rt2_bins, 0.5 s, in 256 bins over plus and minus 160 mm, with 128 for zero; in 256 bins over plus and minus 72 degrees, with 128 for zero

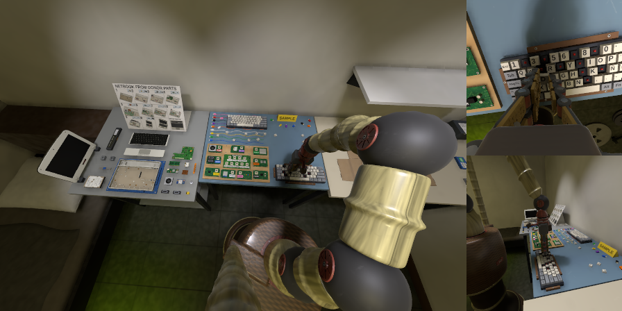R 493 70 69, 0 0 -100, 28 -96 0, 14. Base. Camera 32 220 920, 40 21 -89, 46 -89 0

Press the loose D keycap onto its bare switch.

0 124 126 122 128 128 137 236 128 128 128
